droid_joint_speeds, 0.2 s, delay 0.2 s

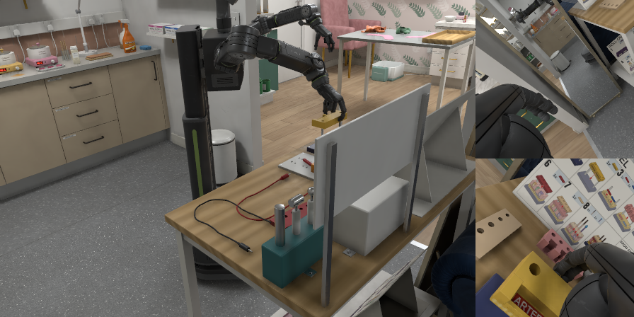R joints -21 114 7 122 61 -67 96, 455 -423 979, -2 -3 -100, 71 -70 1, 50, tips 13 7 105, 20 70 105, 5 70 105, -9 36 47, -18 35 43. L joints 100 66 -83 103 101 -68 -6, 522 249 1090, 0 0 -100, -72 70 0, 77, tips 13 5 105, 20 -84 106, 5 -84 106, -8 -34 55, -18 -33 50. Torso joints 700. Base. Camera 180 -1822 1495, -5 90 -43, 100 3 -6

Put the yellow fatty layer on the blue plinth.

[-0.10, 0.00, 0.02, -0.01, -0.07, 0.04, 0.06, 0.57, 0.000, 0.000, 0.000, 0.000, 0.000, 0.000, 0.000, 0.000, 0.000, 0.000, 0.000, 0.000, 0.000, 0.000, 0.000, 0.00, 0.00, 0.00, 0.00, 0.00, 0.00, 0.00, 0.05, 0.000, 0.000, 0.000, 0.000, 0.000, 0.000, 0.000, 0.000, 0.000, 0.000, 0.000, 0.000, 0.000, 0.000, 0.000, 0.000, 0.000, 0.000, 0.00]
